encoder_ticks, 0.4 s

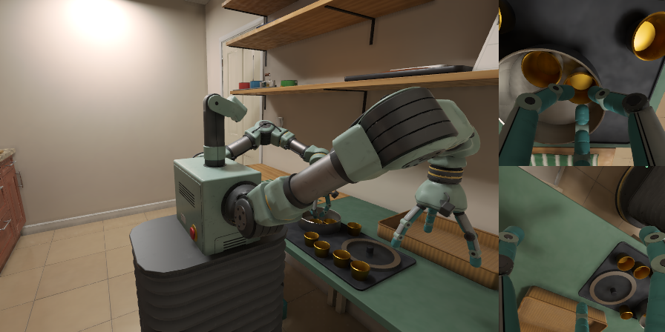R joints -5 129 4 106 -81 93 77, 368 -451 235, 0 0 -100, 0 100 0, 142, tips 0 -82 147, 71 41 147, -71 41 147. L joints 114 13 -118 93 -90 80 -102, 498 32 88, 1 0 -100, -86 -51 -1, 20, tips 0 17 147, 17 -9 147, -15 -8 147. Torso joints 260. Base. Camera -269 -699 546, 49 84 -24, 86 -51 1
1988,3513,2098,3253,1127,3111,2929,142,0,-82,147,71,41,147,-71,41,147,3342,2194,707,3109,1026,2961,890,20,0,17,147,17,-9,147,-15,-8,147,260,0,0,2048

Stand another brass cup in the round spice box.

1988,3513,2098,3253,1128,3111,2929,142,0,-82,147,71,41,147,-71,41,147,3347,2144,743,3208,1006,2934,1055,19,0,17,147,16,-9,147,-15,-8,147,260,0,0,2048
